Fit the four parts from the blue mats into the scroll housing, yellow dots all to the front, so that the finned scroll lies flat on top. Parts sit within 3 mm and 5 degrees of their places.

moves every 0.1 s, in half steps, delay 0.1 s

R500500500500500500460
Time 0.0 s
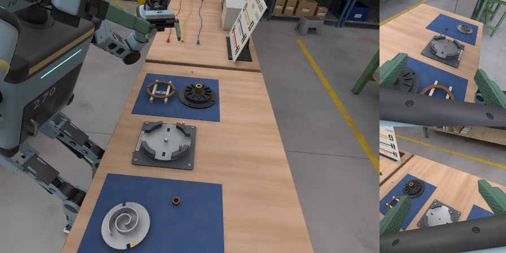C544 R476541360575550544555489417110e426570283 L480596463519536409402504481110e429641524

R504514495500500500460
R509538488499502503460
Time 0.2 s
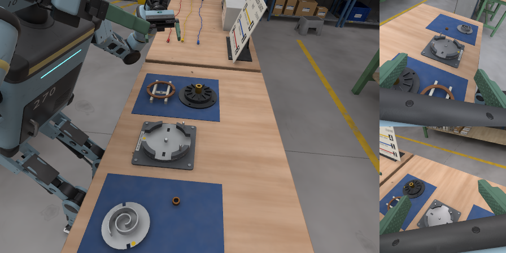C544 R476542360575550544555489417103e426570283 L480596463519536409402504481110e429641524

R514566477499504505460
R519586473500506507465
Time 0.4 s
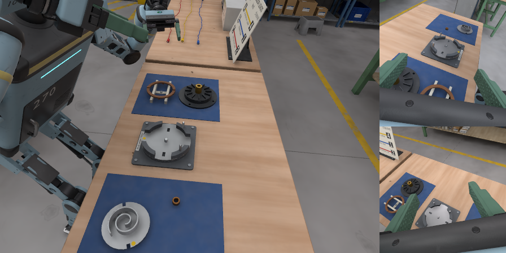C544 R477547358575551543554490417074e425573281 L480596463519536409402504481110e429641524

R521596469500506507500
R523598468501506509500
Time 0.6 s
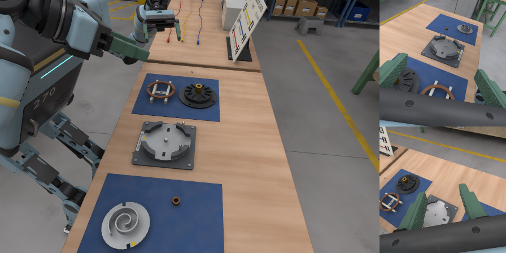C544 R479557355574553541553491416047e423579279 L480596463519536409402504481110e429641524

R523596468501506509500
R521596469498506508500
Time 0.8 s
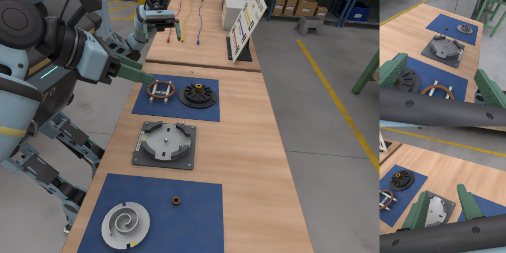C544 R482567351574555540551493414047e419586276 L480596463519536409402504481110e429641524

R521598469498506508500
R521596469500506507500
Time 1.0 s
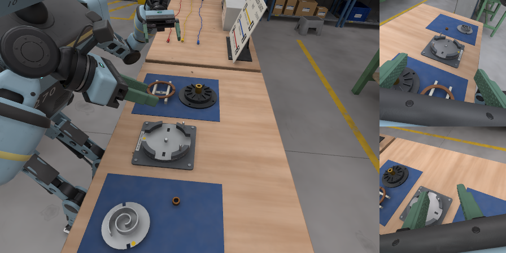C544 R484578348573557538550494413047e416592274 L480596463519536409402504481110e429641524

R521596469500506507500e459542485
R521598469498506508500e463536489
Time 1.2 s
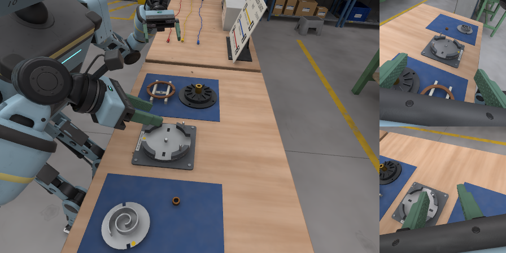C544 R486588344572559536548495412047e411598272 L480596463519536409402504481110e429641524

R521596469498506508500e464536491
R523598468500506507500
